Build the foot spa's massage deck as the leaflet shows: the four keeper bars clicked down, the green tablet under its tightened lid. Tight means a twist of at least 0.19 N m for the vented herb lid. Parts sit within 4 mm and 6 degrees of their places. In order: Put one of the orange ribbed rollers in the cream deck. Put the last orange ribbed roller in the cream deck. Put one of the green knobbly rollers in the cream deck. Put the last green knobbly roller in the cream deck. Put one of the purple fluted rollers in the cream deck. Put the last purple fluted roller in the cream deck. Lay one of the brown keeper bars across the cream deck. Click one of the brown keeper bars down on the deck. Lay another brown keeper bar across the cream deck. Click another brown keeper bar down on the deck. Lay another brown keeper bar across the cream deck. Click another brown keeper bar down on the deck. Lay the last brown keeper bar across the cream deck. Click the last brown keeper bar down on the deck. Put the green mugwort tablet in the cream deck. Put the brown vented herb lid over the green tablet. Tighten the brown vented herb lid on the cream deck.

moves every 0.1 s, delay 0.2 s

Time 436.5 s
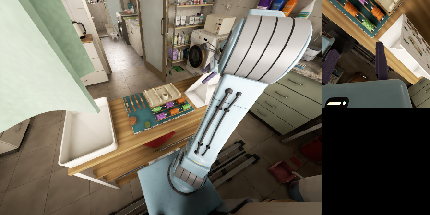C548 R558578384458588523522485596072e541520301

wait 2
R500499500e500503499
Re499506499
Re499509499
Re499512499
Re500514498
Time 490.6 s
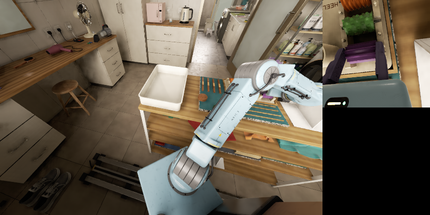C548 R671609376520563575597500474062e583552335

hold
hold
R500490500
R497478501500500500460
R483473504500500500460
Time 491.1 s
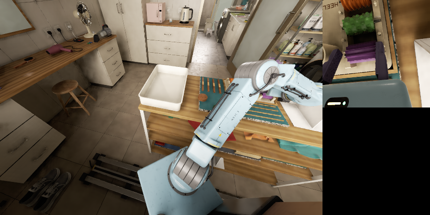C548 R671607376520563575597500474066e582552335

R468476509500500500460
R457486512
R451496513
R449503514499500501464
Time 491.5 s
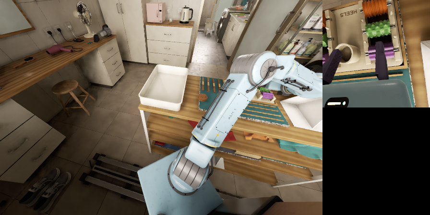C548 R658598380520563575597500474060e570543333

R449506514
R450508514
R449507513
R449507514499500500500
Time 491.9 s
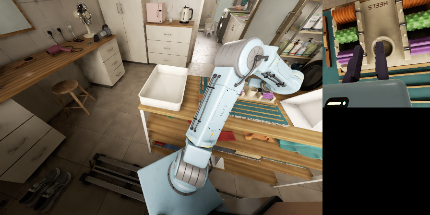C548 R634600387520563575597500474024e553534331

R449507514e466490493
R449507514
R450507514
R450507514
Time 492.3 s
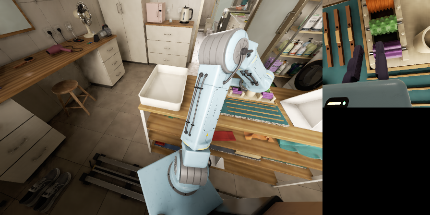C548 R611603393520564574597500474024e538529327

R450507514499500501500
R451508513
R451508513
R457509511
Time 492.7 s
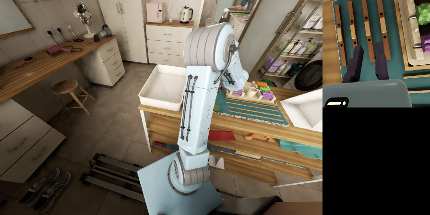C548 R592606398520564574597501474024e527526322

R465509509
R476509507
R486508504
R494505502
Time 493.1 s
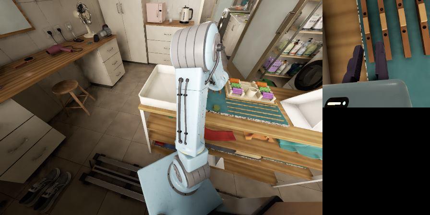C548 R576610403520564574597501474024e519526321

hold
hold
hold
R502504505
R504508509499500499500
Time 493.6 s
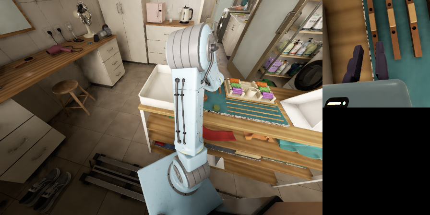C548 R575611403520564574597501474024e518527322

R505511513
R505510512
R503509511
R501506508
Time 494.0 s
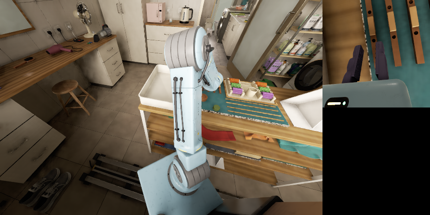C548 R576615408520565573597499474024e517531330

hold
R500501501
hold
R500500500500499500476
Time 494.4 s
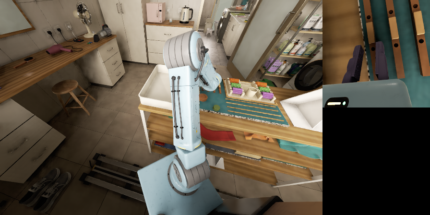C548 R577617410520565573597500474024e516533333

hold
hold
hold
hold
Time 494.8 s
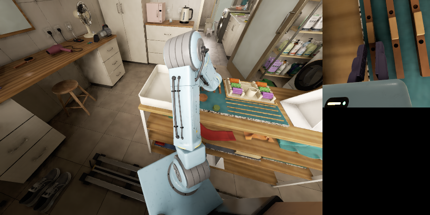C548 R577617410520565574597500475011e517533333

hold
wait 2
R503492499
R509484497
R523481493
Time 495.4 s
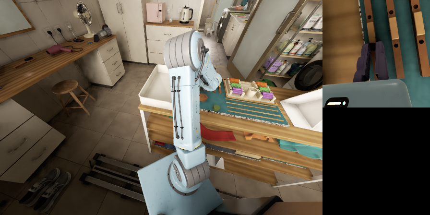C548 R577617410519565574597500475010e517532332

R537484490
R544486487
R546487485
R546488486
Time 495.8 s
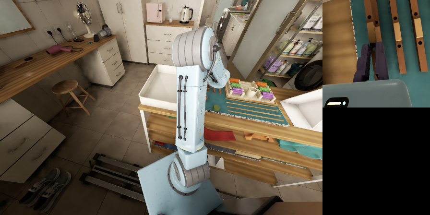C548 R591609406519565574597500475010e526529328

R545490487
R540493488
R532496490
R522499493
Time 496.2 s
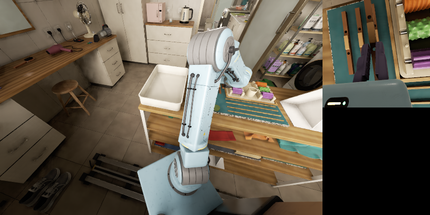C548 R610604400519565573597500475010e537531330

R514503496
R507503498
hold
hold
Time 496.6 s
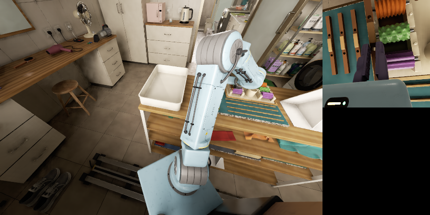C548 R617605398519565573597500475010e541532332

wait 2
R500502500
R500505501
R500506501
R500506500
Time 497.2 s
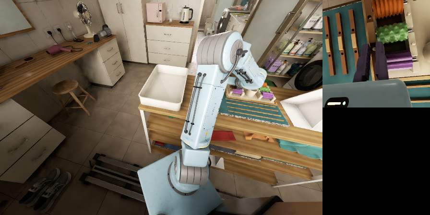C548 R618605398519565574597500475010e542533333

R500506500
R500506500
R500505500
R500505500
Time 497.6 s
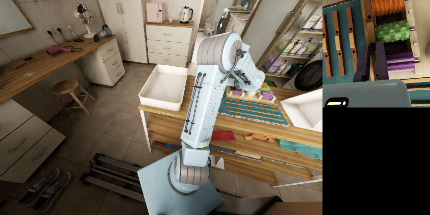C548 R618608398520565573597500475010e542534334

R500507501
R500510501
R500512501
R499513501
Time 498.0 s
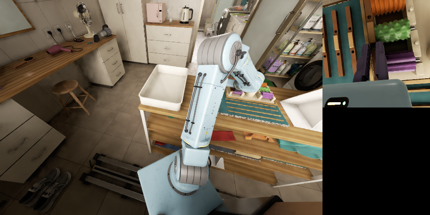C548 R618609398520564574597500475011e543534335

R500515501
R500500501499500500500
R500500501
R500500501499500500500
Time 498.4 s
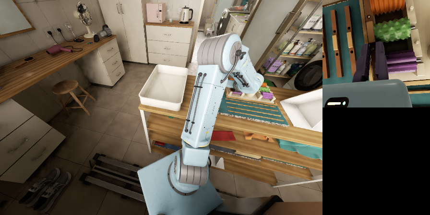C548 R618609398520563575597500475011e543534334

hold
hold
hold
R500499500499500500500
hold
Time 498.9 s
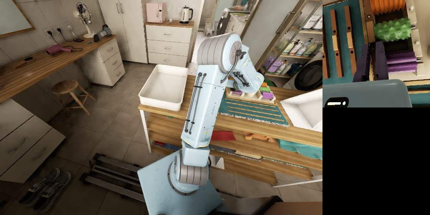C548 R618609398520564574597500474010e543534334

R500498500499500500500
hold
hold
hold
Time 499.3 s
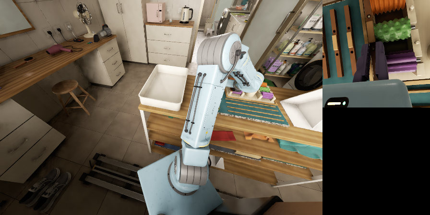C548 R618609398520565574597500474010e542534334

R500500500
hold
hold
hold
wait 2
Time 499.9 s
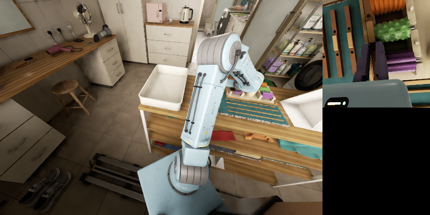C548 R618609398520565574597499474010e542534334

R500500500500500500510
hold
hold
hold
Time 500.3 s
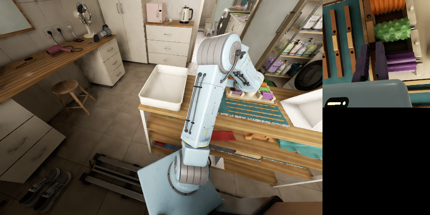C548 R618609398520565574597499474020e542534334

R501500499
R502499499
R502498499
hold
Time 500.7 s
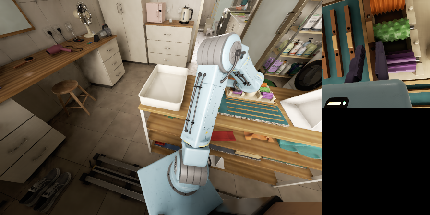C548 R618609398520565574597499474021e543534334

hold
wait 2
R498501501500500500479
hold
hold
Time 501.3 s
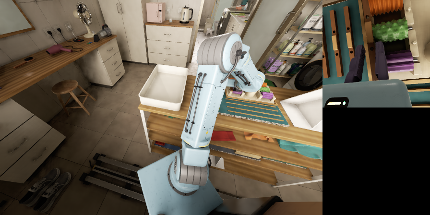C548 R618609398520565574597499474020e542534334

hold
R500500500
hold
hold
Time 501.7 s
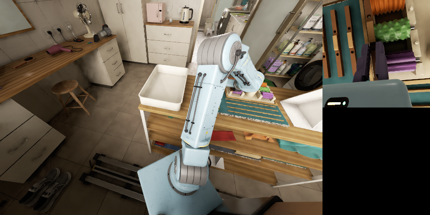C548 R618609398520565574597499475010e542534334

hold
R500494500
R500490500
R500490500
R500495500
R500497500
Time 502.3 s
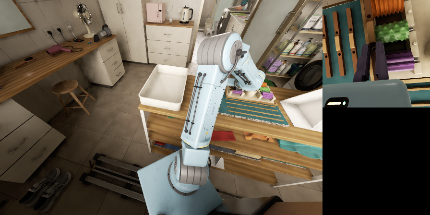C548 R618606398520565573597499475010e542533333

hold
hold
hold
R500501500
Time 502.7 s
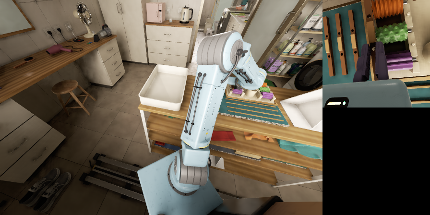C548 R618605398520565573597499474010e541532332

R500504500
R500506500
R499506500
R499506500
R500506500
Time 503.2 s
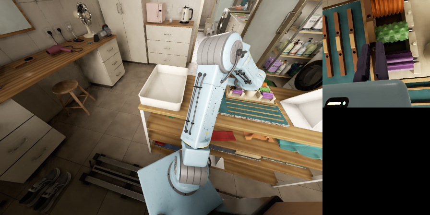C548 R618607398520565574597499474010e542533333

R500506500
R500505500
R500505500
R500506500
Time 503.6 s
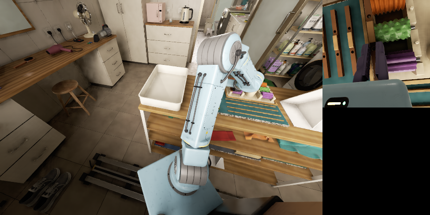C548 R618609398520564574597499474010e542534334

hold
R500500500
hold
hold
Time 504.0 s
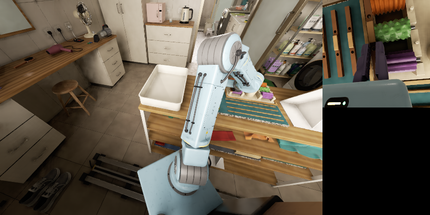C548 R618609398520565574597500474010e542534334

R500501501500500500500
hold
hold
R500498500499501500500
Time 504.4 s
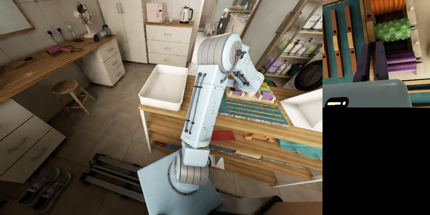C548 R618609398520564574597500474010e542534334

R500495500
R500494500
R500495500
hold
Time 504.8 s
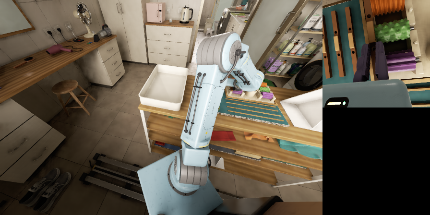C548 R618607398521565573596499474010e542533333

hold
R500500500
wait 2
R500502500
R500504500
R500506500
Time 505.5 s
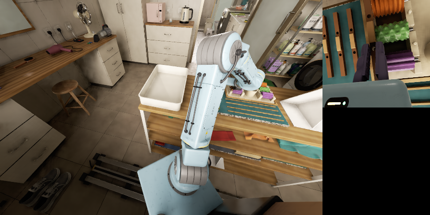C548 R618607398521565573596499474010e542533333

R500506500
R500506501
R500505500
R500507500
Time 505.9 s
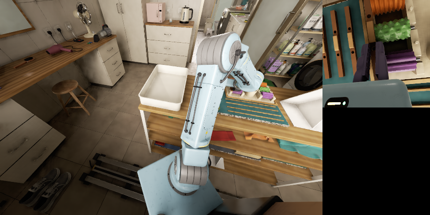C548 R618609398521565573596499473010e542534334

R500508500
R500500500499500500500
hold
hold
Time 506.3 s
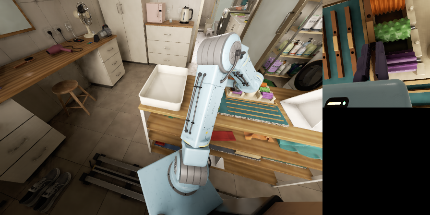C548 R618609398521564574596500473010e542534334

hold
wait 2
R499498501499499501500
R499495501
R500494500500499500500
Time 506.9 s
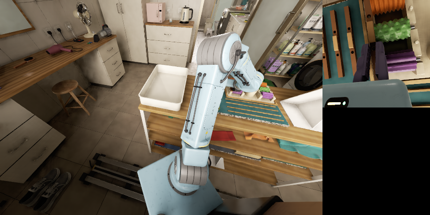C548 R618609398520565573596500474010e542534334

R500495500
hold
hold
hold
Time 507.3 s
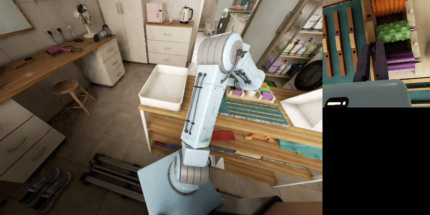C548 R618607398519565573597500475010e542533333

R500501500
R500503501500501500500
R500505501
R500505500
R500507500
